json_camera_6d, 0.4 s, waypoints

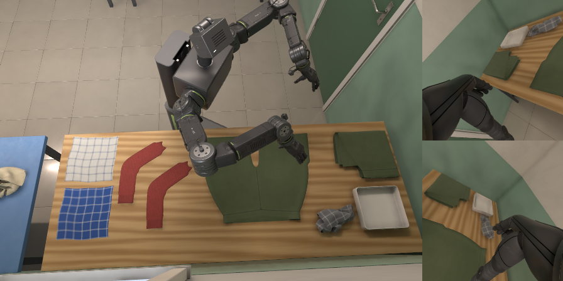R 335 48 1127, 0 38 92, 89 41 -17, 81, tips 13 -10 103, 18 89 104, 3 90 105, -11 90 102, -24 88 86. L 475 -277 1366, 0 38 92, -89 -41 17, 81, tips 13 10 103, 18 -89 104, 3 -90 105, -11 -90 102, -24 -88 86. Base. Camera 2217, 0 -38 -92
{"right": {"position": [0.335, 0.048, 1.127], "rotation": [0.447, -0.827, 0.342, 0.895, 0.414, -0.168], "gripper": 0.081, "thumb": [0.013, -0.010, 0.103], "index": [0.018, 0.089, 0.104], "middle": [0.003, 0.090, 0.105], "ring": [-0.011, 0.090, 0.102], "little": [-0.024, 0.088, 0.086]}, "left": {"position": [0.475, -0.277, 1.366], "rotation": [-0.447, 0.827, -0.342, -0.895, -0.414, 0.168], "gripper": 0.081, "thumb": [0.013, 0.010, 0.103], "index": [0.018, -0.089, 0.104], "middle": [0.003, -0.090, 0.105], "ring": [-0.011, -0.090, 0.102], "little": [-0.024, -0.088, 0.086]}, "base": [0.000, 0.000, 0.000]}

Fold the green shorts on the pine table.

{"right": {"position": [0.335, 0.047, 1.127], "rotation": [0.447, -0.827, 0.342, 0.895, 0.413, -0.170], "gripper": 0.081, "thumb": [0.013, -0.010, 0.103], "index": [0.018, 0.089, 0.104], "middle": [0.003, 0.090, 0.105], "ring": [-0.011, 0.090, 0.102], "little": [-0.024, 0.088, 0.086]}, "left": {"position": [0.475, -0.278, 1.366], "rotation": [-0.446, 0.827, -0.342, -0.895, -0.413, 0.169], "gripper": 0.081, "thumb": [0.013, 0.010, 0.103], "index": [0.018, -0.089, 0.104], "middle": [0.003, -0.090, 0.105], "ring": [-0.011, -0.090, 0.102], "little": [-0.024, -0.088, 0.086]}, "base": [0.047, 0.019, 0.129]}
